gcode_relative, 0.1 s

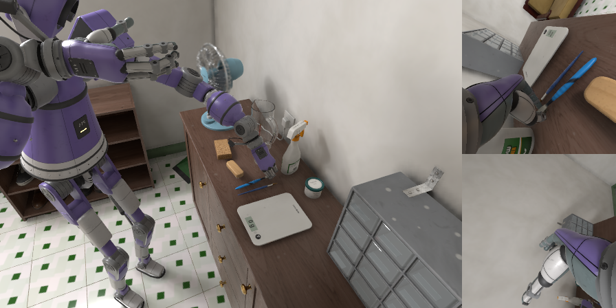R 447 -83 660, 30 95 12, 94 -27 -20, 96, tips 15 -12 123, 21 106 124, 4 106 125, -13 107 122. L 593 316 26, 29 28 -91, -70 72 0, 1, tips 15 -35 125, 16 -58 125, 6 -44 73, -10 -40 65. Camera 789 -493 820, -31 70 -64, 91 41 0

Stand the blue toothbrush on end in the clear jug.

T2 G91 G1 X-1.1 Y-1.2 Z12.0 A0.1 B0.0 C0.5 S0.2
